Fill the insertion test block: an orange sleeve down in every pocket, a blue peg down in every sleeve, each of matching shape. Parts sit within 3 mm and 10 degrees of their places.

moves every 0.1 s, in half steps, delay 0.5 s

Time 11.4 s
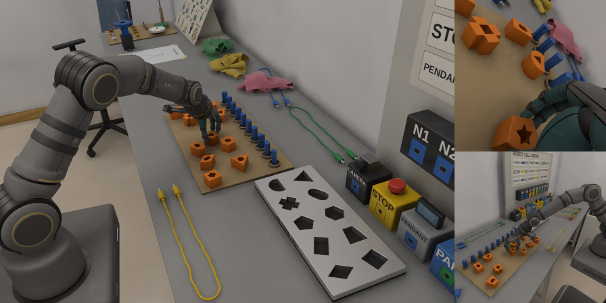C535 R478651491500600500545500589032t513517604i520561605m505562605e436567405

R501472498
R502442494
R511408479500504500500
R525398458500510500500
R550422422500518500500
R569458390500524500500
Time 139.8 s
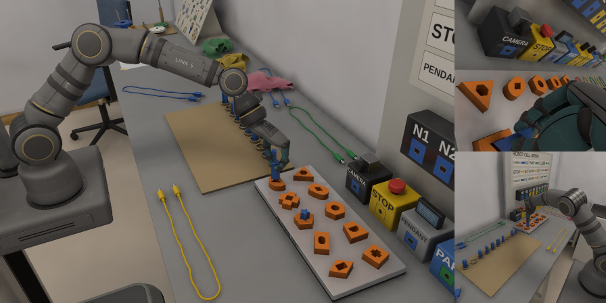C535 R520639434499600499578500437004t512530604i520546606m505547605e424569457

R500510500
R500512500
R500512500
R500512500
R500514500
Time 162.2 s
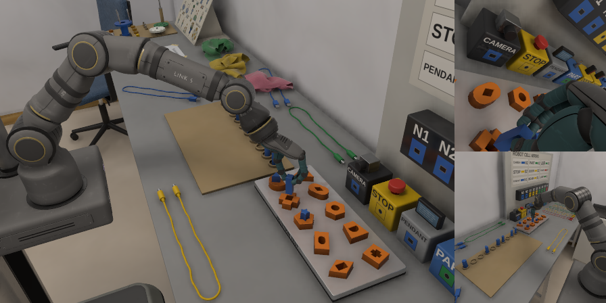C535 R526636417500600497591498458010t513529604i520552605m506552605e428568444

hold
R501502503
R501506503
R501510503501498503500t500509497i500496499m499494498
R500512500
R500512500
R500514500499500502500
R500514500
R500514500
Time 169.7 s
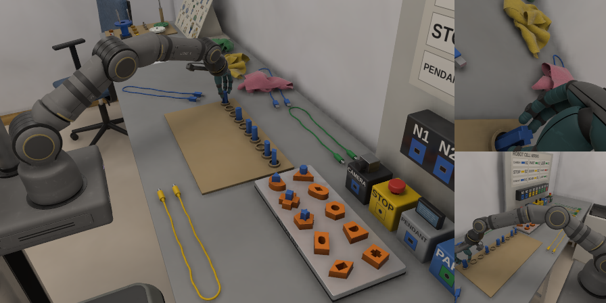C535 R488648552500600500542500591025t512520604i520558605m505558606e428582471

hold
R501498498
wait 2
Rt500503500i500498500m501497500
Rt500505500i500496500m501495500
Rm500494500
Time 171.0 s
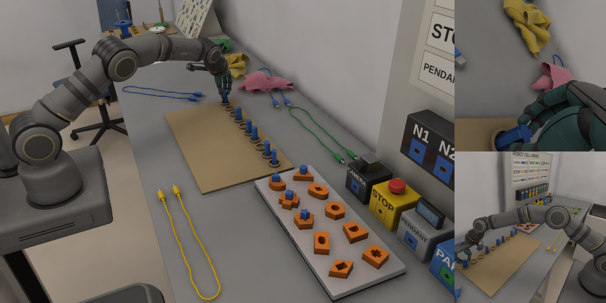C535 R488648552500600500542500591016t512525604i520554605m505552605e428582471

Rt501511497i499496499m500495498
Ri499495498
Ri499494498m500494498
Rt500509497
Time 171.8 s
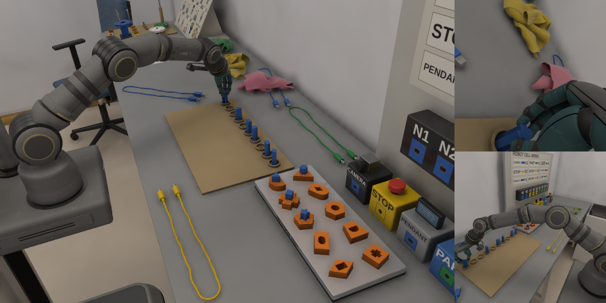C535 R488648552500600500542500591012t513527604i520553605m505550605e428582471

R501482498
R501466498
R500442500
R498430499
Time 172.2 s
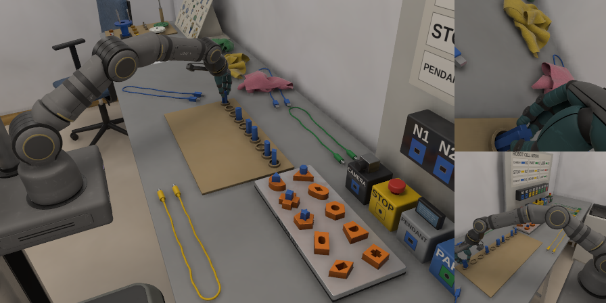C535 R488648552500600500542500591011t513527604i520552605m505550605e428582471

R499432497
R499442497
R501464498
hold
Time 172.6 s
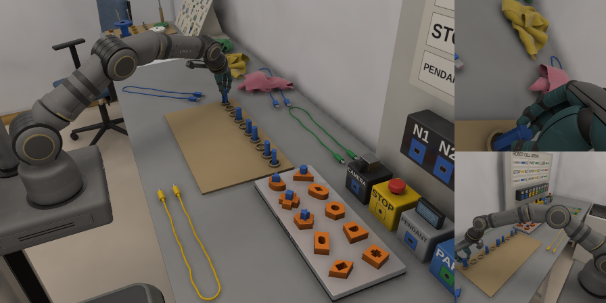C535 R488643552500600500542500591011t512527604i520552605m505550605e427581471

hold
R501498498
hold
hold
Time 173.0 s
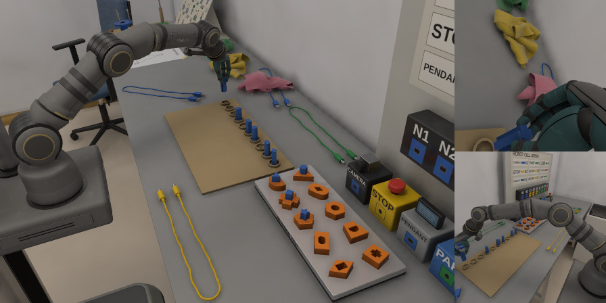C535 R487633552500600500542500591011t512527604i520552605m505550605e426578470

B500497500
B500488500
B500475500
B499462500
B499451501
B499443501
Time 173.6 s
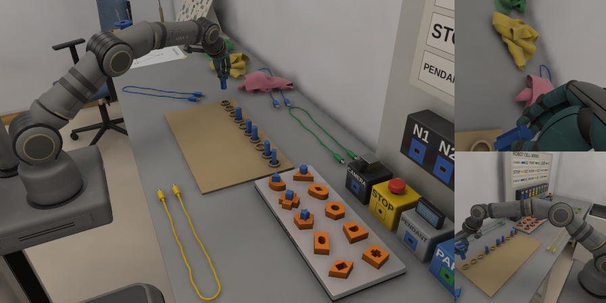C535 R487633552500600500542500591011t512527604i520552605m505550605e426578470

B499439500
B499437500
B499439501
B499444501
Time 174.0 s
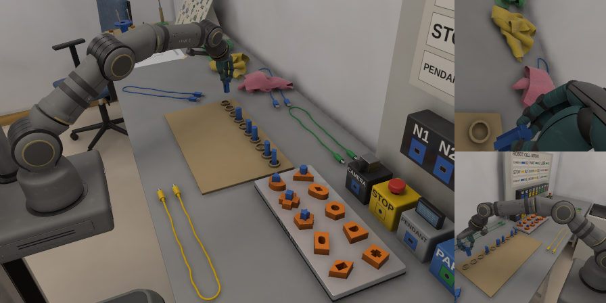C535 R492633540500600500542500591011t512527604i520552605m505550605e431578455

Rt500509497 B499451500
B499461500
B499473500
B500487500
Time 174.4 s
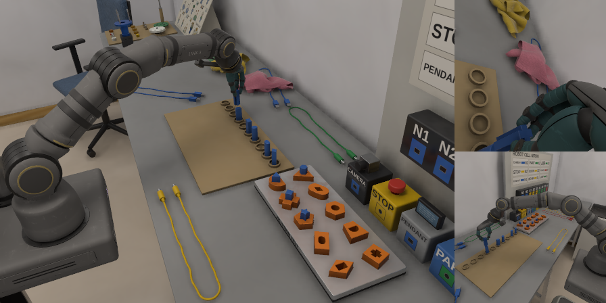C535 R501633516500600500541500591011t512527604i520552605m505550605e440578431

hold
hold
hold
hold
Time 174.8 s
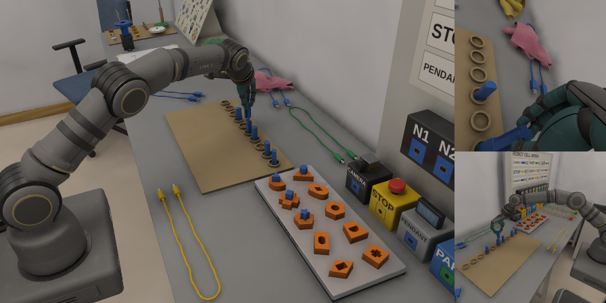C535 R507633497500600500541500591011t512527604i520552605m505550605e446578414

hold
hold
R510498474500508500500
R525498445500516500500
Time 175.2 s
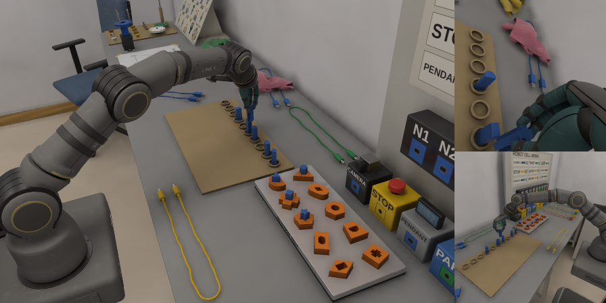C535 R508633496500600500541500591011t512527604i520552605m505550605e446578414

R541498407500528500500
R555498378500538500500
R562498359500542500500
R564498351500546500500
R566498347500546500500
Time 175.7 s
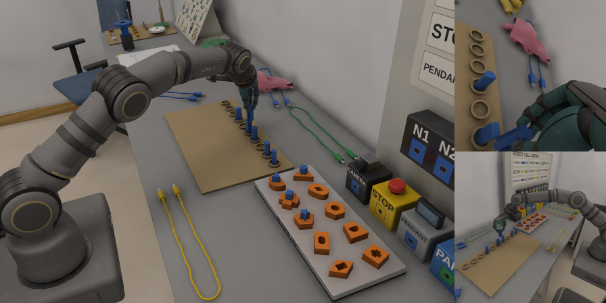C535 R509633494500600500543500590011t512527604i520552605m505550605e446576412

R566500347500548500500
R567500348500546500500
R567500348498546499500
R567498348498546499500
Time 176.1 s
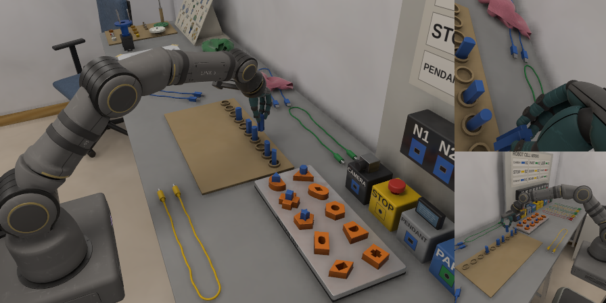C535 R517633475500600500561500579011t512527604i520552605m505550605e444568402

R567498348498548499500
R567500350500548500500
R567500350501546498500
R566500347499546497500
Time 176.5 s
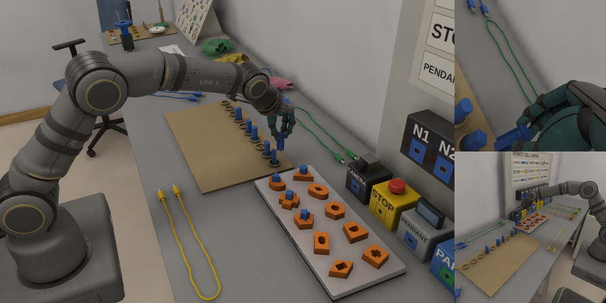C535 R528633450500600500580499560011t512527604i520552605m505550605e442564395

R566498347499546497500
R567498350498548499500
R567500350498548499500
R566500352498546499500
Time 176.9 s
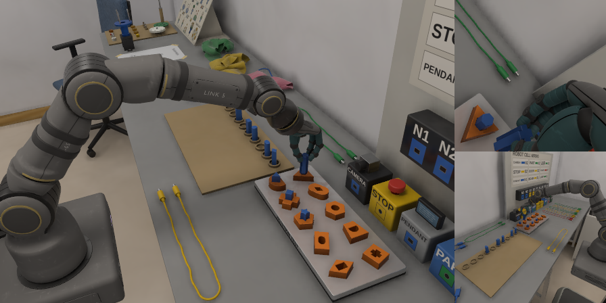C535 R540633425501600500593499537011t512527604i520552605m505550605e444565391

R563502357498544499500
R549512386499536497500
R535524419499526497500
R520522454t500508498i499494498m500494497
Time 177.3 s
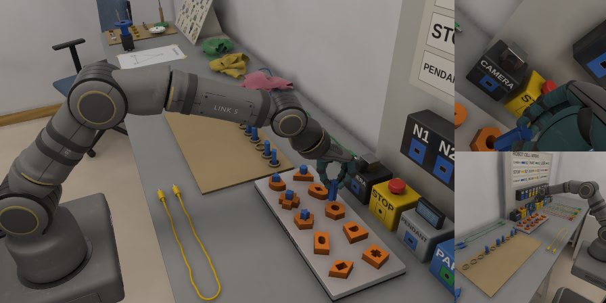C535 R551633400501600500599499511011t512527604i520552605m505550605e449569387

hold
hold
hold
hold
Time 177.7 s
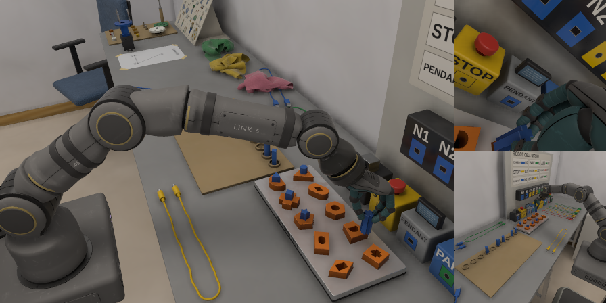C535 R560634378501600499599499487011t512527604i520552605m505550605e456578383

hold
R500500500
hold
R499502502
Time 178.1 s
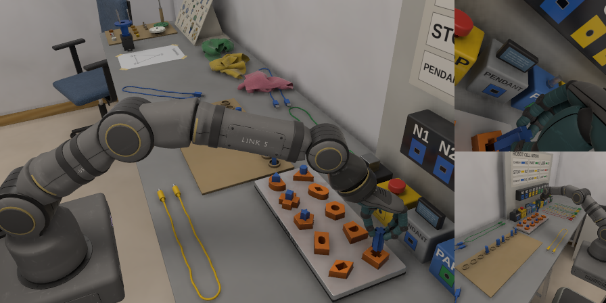C535 R562636374502600499598498483012t512526604i520551605m505549605e457580383

hold
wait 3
R502502501501502503500
R502506501502504505500
R504510502502506505500
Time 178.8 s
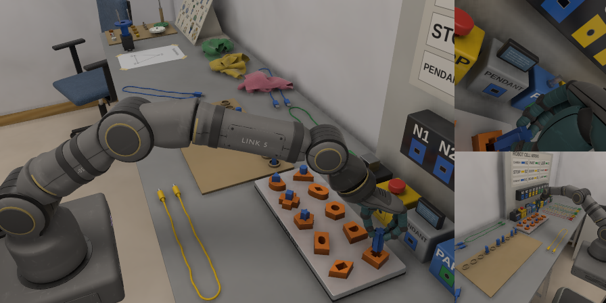C535 R562636374502600499599498483012t512526604i520551605m505549605e457580383

R504512502502506505500
R502512501503504504500
R502514501t501510497m500495498
R501514498502502501500
R501514498
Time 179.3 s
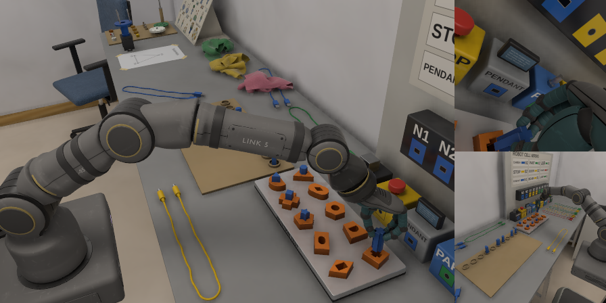C535 R562637374500600499598500482012t512526604i520551605m505549605e458581383

R500512500
R500512500
R500514500
R500514500
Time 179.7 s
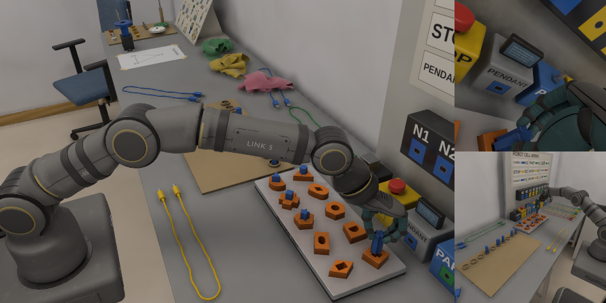C535 R563639374498600500598502479011t512526604i520551605m505549605e459583383

R500512500
R500512500
R500512500
R500512500
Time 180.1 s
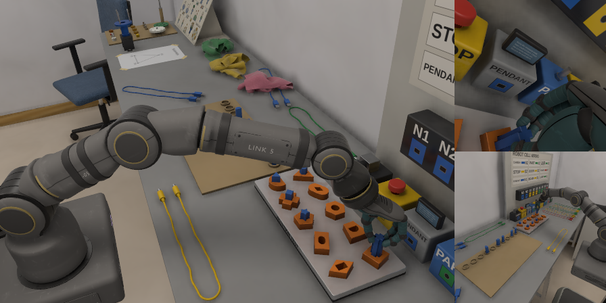C535 R563642374498600501598502479011t512526604i520551605m505549605e460584383

R500512500
R500512500
R498514499
R498512499
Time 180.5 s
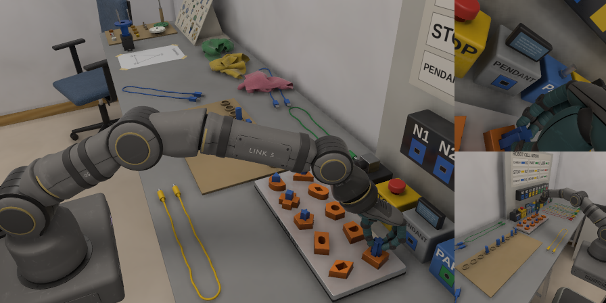C535 R563644374498600501598502479011t512526604i520551605m505549605e460584383

R500510500
R500504500
hold
hold
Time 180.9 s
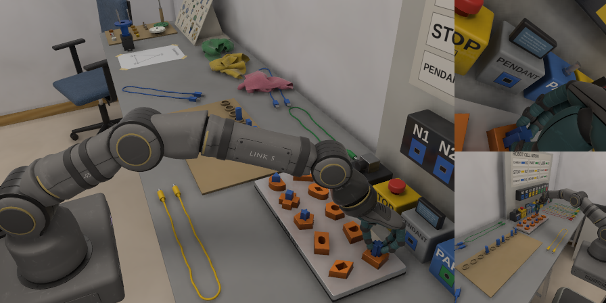C535 R563646374498600501598502479011t512526604i520551605m505549605e460585383

Rt502507498i499497499m500496498
R500498500t501502500i500499500m500499500
R500496500t500499500i500501500m500501500
R500492500i500501500
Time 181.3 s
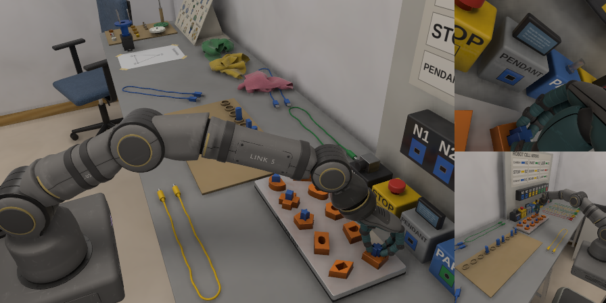C535 R563648374498600501598502479011t512526604i520551605m505549605e460585383

R500476500t500498500i500502500m500502500
R497458505t500498500i500502500m500503500
R482450536500496500500t500497500i500503500m500504500
R467452573500490500500i500502500m500504500
R450470611500486500500m500504500
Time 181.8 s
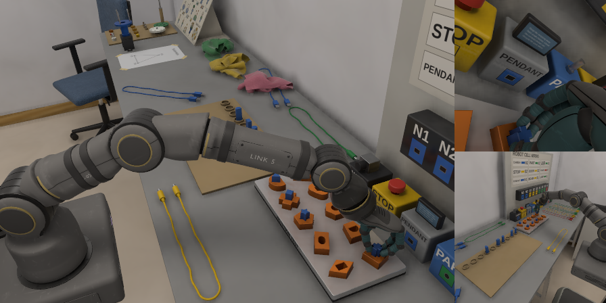C535 R563647374498600501598502479014t512525605i520553605m505550605e460585383

R439484633500482500500t501500500i500501500
R434496644500482500500t501500500
R432500647500480500500
R434502648500480500500
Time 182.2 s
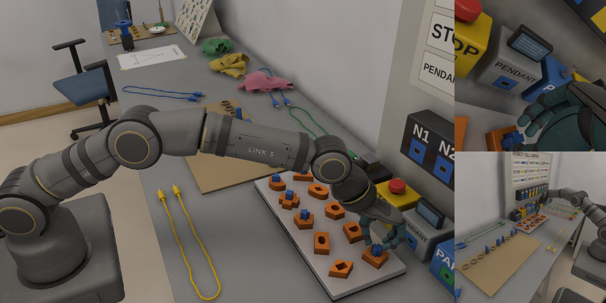C535 R561641377498600501598502480019t512523604i520555605m505554605e458580385

R434502648500480500500
R433502650500482500500
R432502649500482500500
R432502649500482500500
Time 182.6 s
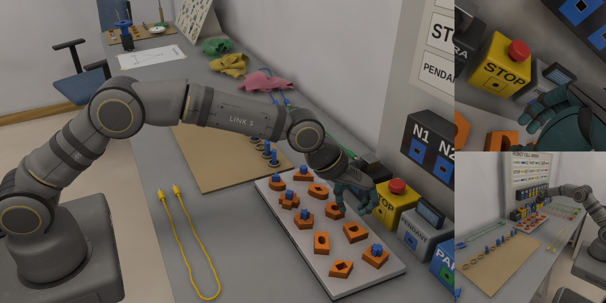C535 R552639399499600500599501490022t512522604i520556605m505557605e449571395

R432502647500480500500
R434502648500480500500
R434502648500480500500
R434502648500480500500
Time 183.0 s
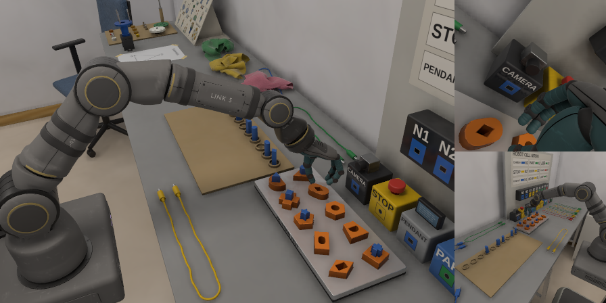C535 R541639424499600500600501501022t512522604i520557605m505557605e442567404

R432502647502480501500
R432502647502480501500
R434500648501482498500
R435502646501482498500
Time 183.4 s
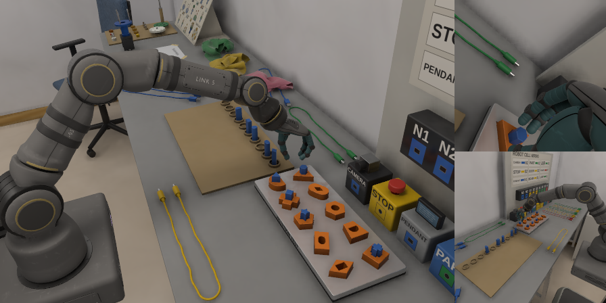C535 R530639448500600500599500512022t512522604i520557605m505557605e436567412

R436502640501482498500
R445502618500484500500
R457500593502488501500
R475500557502492501500
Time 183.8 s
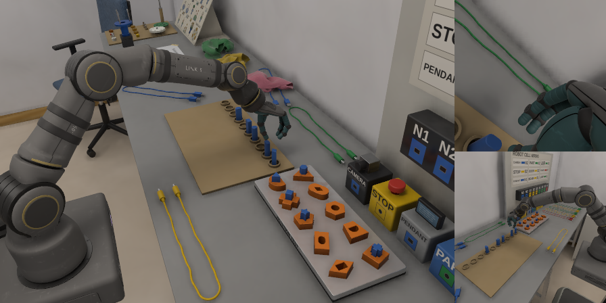C535 R519640473499600500597501523022t512522604i520557605m505557605e433572421

hold
hold
hold
hold
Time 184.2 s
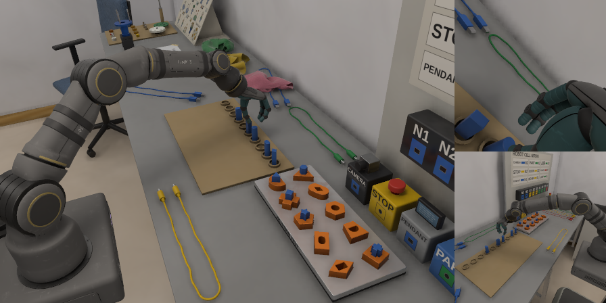C535 R509640496500600499595500532022t512522604i520557605m505557605e432580429

hold
hold
R502498496
R502496496
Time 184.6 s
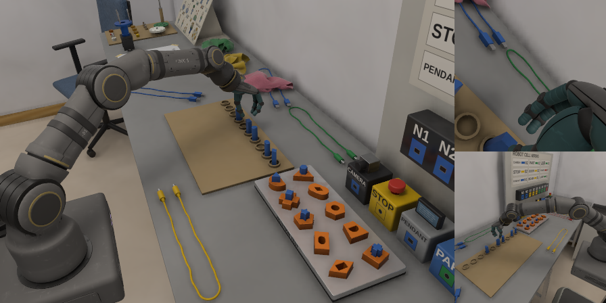C535 R506640501500600500594500535022t512522604i520557605m505557605e432582430

hold
R502498496
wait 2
R501514498
R501530498
R501542498
R501540498
R501528498
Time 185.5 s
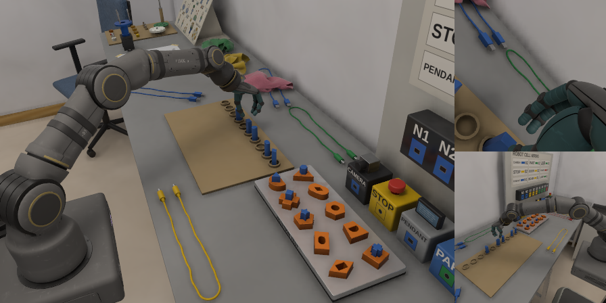C535 R507640501500600500594500535022t512522604i520557605m505557605e432581430

hold
hold
hold
hold
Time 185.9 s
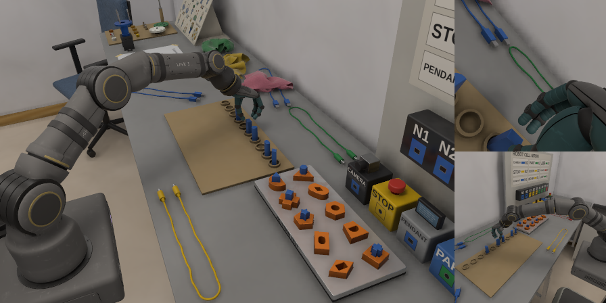C535 R507645501500600500594500535022t512522604i520557605m505557605e432583431

Rt500505500i500496500m500495500
hold
Rt500505500i500496500m500495500
Rt500505500i500495500m500495500
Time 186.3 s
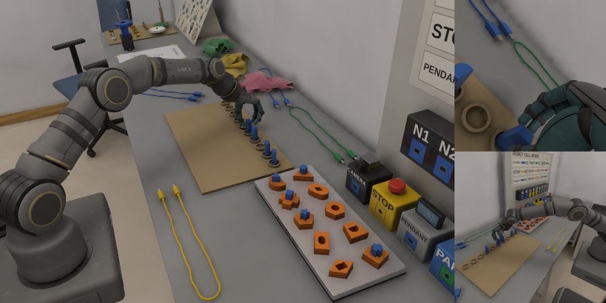C535 R507648501500600500594500535022t512522604i520557605m505557605e432584431

Rt500504500m500495500
Rt500504500i500495500m500495500
Rt500501500i500499500m500499500
Rt501506498i499498499m500498499
Rt501511496i499497498m500497497
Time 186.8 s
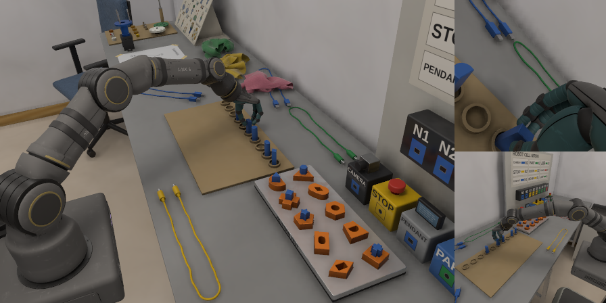C535 R507648501500600500594500535012t513527604i520552605m505551605e432584431

Rt501512496i499496498m499495497
Ri499495498
Rm499494498
Ri499494499
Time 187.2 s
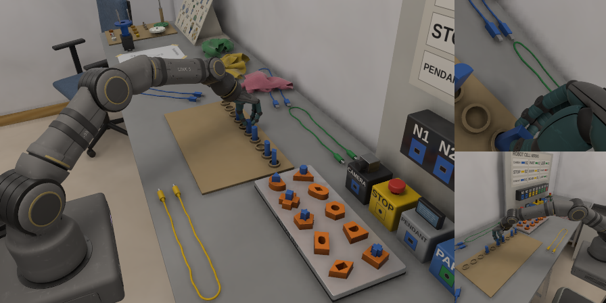C535 R507648501500600500594500535009t513528605i520550606m506549606e432584431

hold
hold
hold
R501470498
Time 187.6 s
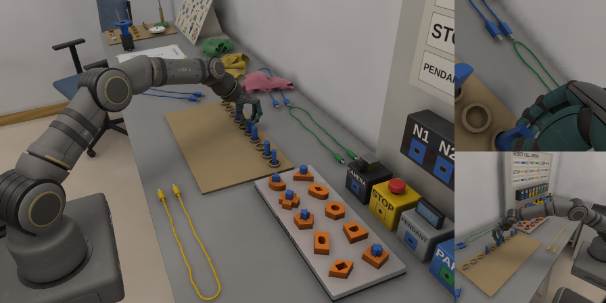C535 R507648501500600500594500535008t513530604i520550605m505549605e432584431

R503438495500502500500
R508408475500508500500
R515398447500516500500
R527422404500530500500
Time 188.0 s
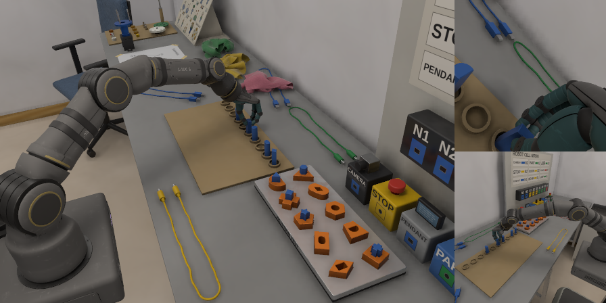C535 R507648501500600500594500535007t513529604i520550606m505549605e432584431

R537458369500542500500
R544486346500548500500
R547498336500552500500
R547502331500554500500
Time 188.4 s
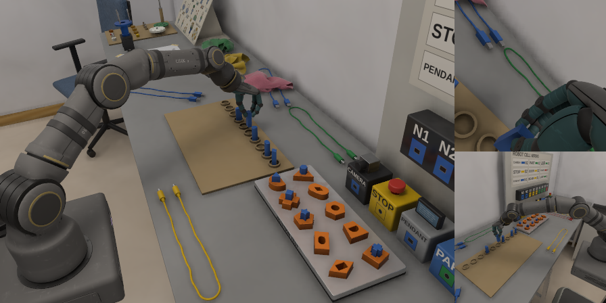C535 R508636498500600500595500531007t513529604i520550606m505549605e432579429

R546502333500554500500
R546502333500554500500
R548502334498554499500
R548504334498554499500
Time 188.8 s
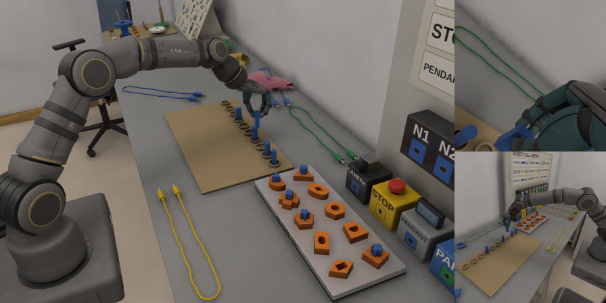C535 R514631475501600501600499507007t513529604i520550606m505549605e428569421

R548502334498554499500
R548502334501554498500t500510497m500495498
R546502333500554500500
R546502333498554499500
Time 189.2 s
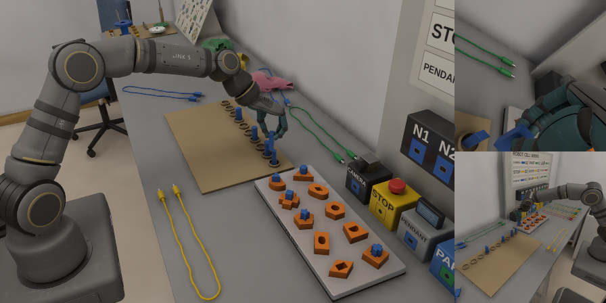C535 R522631448501600501597499476007t513529604i520550606m505549605e428564416

R548502334498552499500
R548504334498552499500
R548504334499552497500
R547504336499552497500
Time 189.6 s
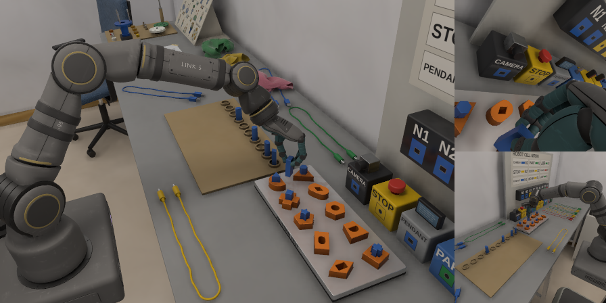C535 R530632420501600501585499447007t512529604i520550606m505549605e432564412

R543506343499550497500
R535516373500542500500
R525526408500530500500
R514524449
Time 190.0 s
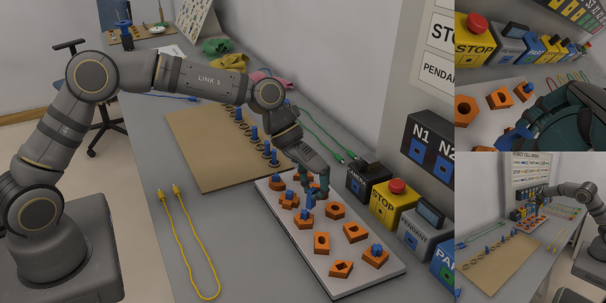C535 R538632393502600499565498424007t512529604i520549606m505549605e441569408

R505514476498508499500
R502504492
hold
hold
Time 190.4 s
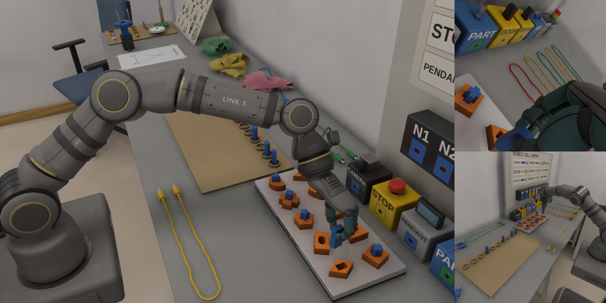C535 R544635370502600499544498410007t512529604i520549606m505549605e452577402

hold
hold
hold
R499500502
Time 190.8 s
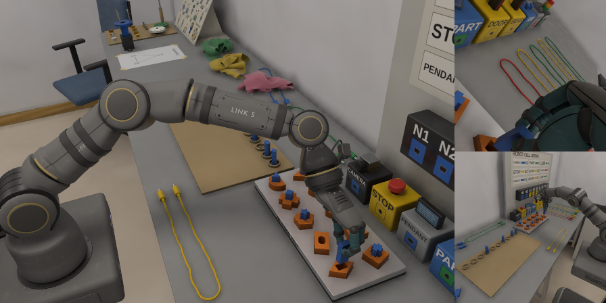C535 R545636367502600498541498409007t512529604i520549606m505549605e453578401

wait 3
R500500500501500498500
R499504502503498495500
R499508502503498490500
R499510502504498487500
R499512502504498487500
R500512500503498490500
